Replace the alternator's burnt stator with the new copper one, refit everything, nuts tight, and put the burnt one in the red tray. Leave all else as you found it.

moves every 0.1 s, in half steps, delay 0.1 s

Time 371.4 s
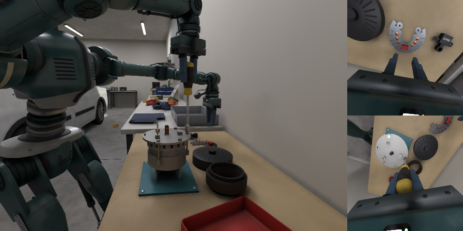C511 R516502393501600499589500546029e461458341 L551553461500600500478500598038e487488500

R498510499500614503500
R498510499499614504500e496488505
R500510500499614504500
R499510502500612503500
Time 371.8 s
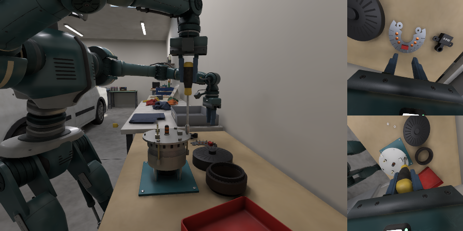C511 R516502393500600499590500456029e460455342 L551553461500600500478500598038e487488500

R499510502500612503500
R500510500502614504500
R500510500502616504500
R500510500500616503500
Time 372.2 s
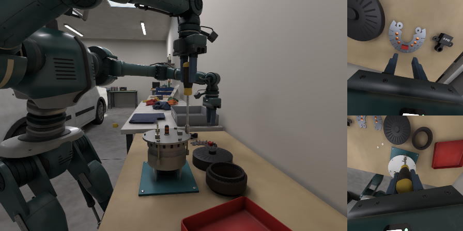C511 R515502393500600500527500404029e459453342 L551553461500600500478500598038e487488500

R500510500500614503500
R500510500500614503500
R502510501500614503500e494484505
R502510501500616503500e492482507
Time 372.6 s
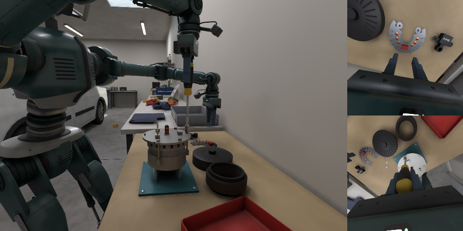C511 R515502393500600501446501416029e458450342 L551553461500600500478500598038e487488500

R502510501500616503500e492484507
R501510498500614503500e492484507
R501510498499614502500e492484507
R501510498499614502500e493484510
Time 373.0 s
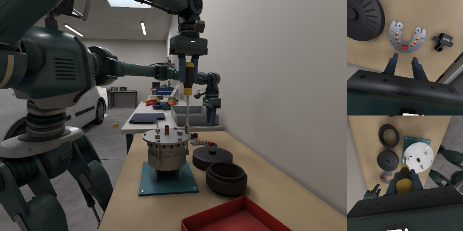C511 R515502393500600502403501474029e456446344 L551553461500600500478500598038e487488500

R501510498499614502500
R501510498499608502500
R501502498499566502500
R501496498499518502500
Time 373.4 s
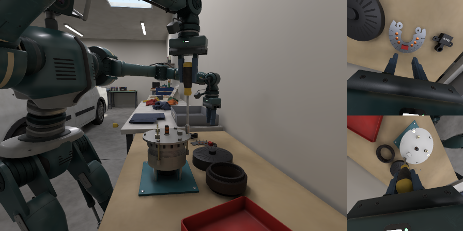C511 R515502393501600501409501542029e455443346 L551553461500600500478500598038e487488500

R501492498497456500500
R500492503498408499500
R499498502500386497500
R500502500501382498500
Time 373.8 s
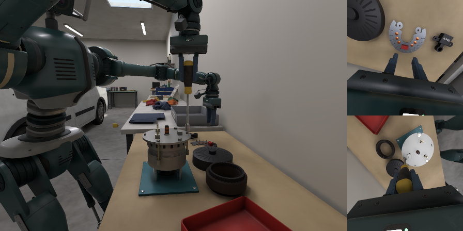C511 R515501393501600501401501489029e456445345 L551553461500600500478500598038e487488501

R500500500500382500500
R502500501500380497500
R500500500500384497500
R498500499501384498500
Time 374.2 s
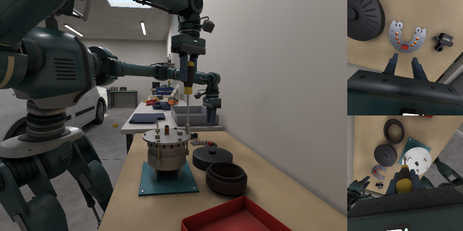C511 R516501393500600501445500416029e458450343 L551553461500600500478500598038e487488501

R500500500501382498500e507508500
R500500500500380497500
R499500502500382497500
R500502500500384500500
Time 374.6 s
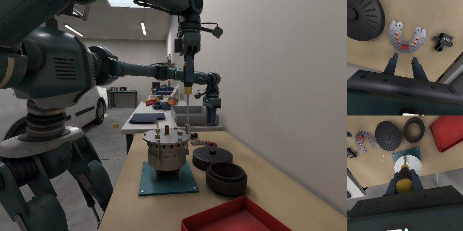C511 R515501393499600500529501404029e459452342 L551553461500600500478500598038e487488500

R500500500500382500500
R499500502500380497500
R499500502500382497500
R500500500500380500500
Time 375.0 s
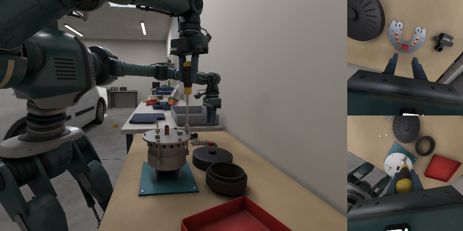C511 R515501393500600499596500471029e460455342 L551553461500600500478500598038e487488500

R502500501500380500500
R502500501501380498500
R500500500501382498500
R498502499501390498500e502504497
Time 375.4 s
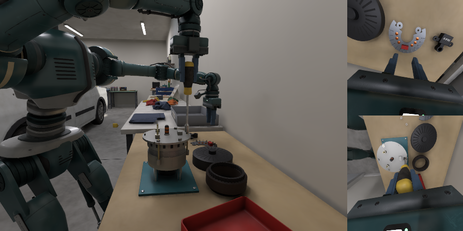C511 R516501393500600499589500546029e461458341 L551553461500600500478500598038e487488500

R500506500498430499500
R500510500498474499500
R500510500
hold
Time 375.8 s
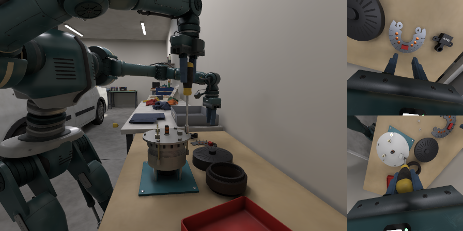C511 R515502393501600499569500572029e461459341 L551553461500600500478500598038e487488500

hold
R502510501499550502500
R502510501500600503500
R501510498500620503500
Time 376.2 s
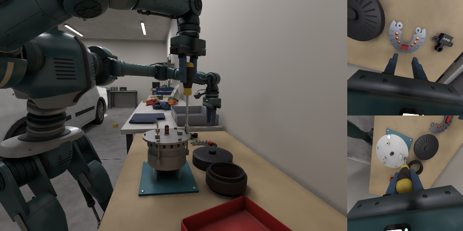C511 R516502393500600499594500534029e461458341 L551553461500600500478500598038e487488500

R501510498500620503500
R500510500499622502500
R498510499498624503500
R498510499499620504500
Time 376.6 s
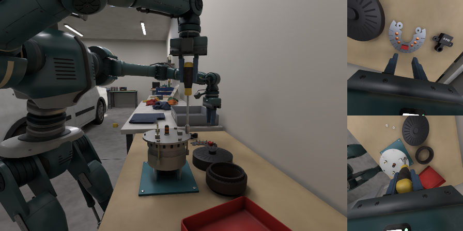C511 R516502393500600500591500459029e461456341 L551553461500600500478500598038e487488500

R498512499500622503500
R498512499499622504500e495486504
R500512500499622504500
R499512502499622504500
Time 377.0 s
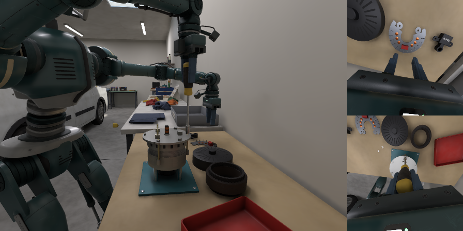C511 R516502393500600500515500401029e459453342 L551553461500600500478500598038e487488500

R497512500499620504500
R497512500502620504500
R499512502502620504500
R499512502502622504500
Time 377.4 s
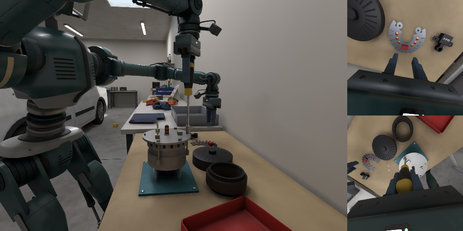C511 R516502392501600500442500418029e458450343 L551553461500600500478500598038e487488500

R500512503502622504500
R500512503503620502500e492482507
R500512503502620501500
R500512503502624501500
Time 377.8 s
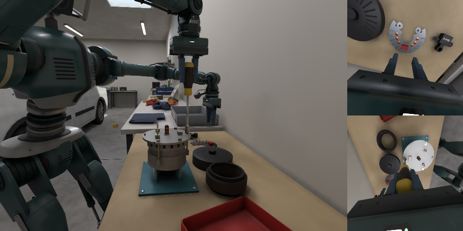C511 R515502392500600501400500493029e456446344 L551553461500600500478500598038e487488500

R502510501502614501500
R503504500500572500500
R503496500499520502500
R501492498500458500500
